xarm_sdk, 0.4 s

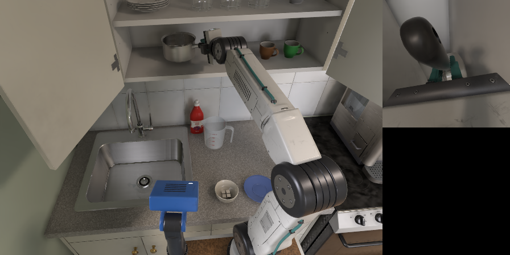R 784 93 586, 93 23 -30, -27 -16 -95, 19. Camera -98 207 963, 74 -5 -67, -8 -100 -2
arm.set_servo_cartesian([783.6, 92.9, 586.0, -107.3, -4.8, -74.5])
arm.set_gripper_position(145)

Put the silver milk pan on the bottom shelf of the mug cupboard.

arm.set_servo_cartesian([790.3, 91.9, 585.2, -106.8, -4.5, -74.9])
arm.set_gripper_position(0)
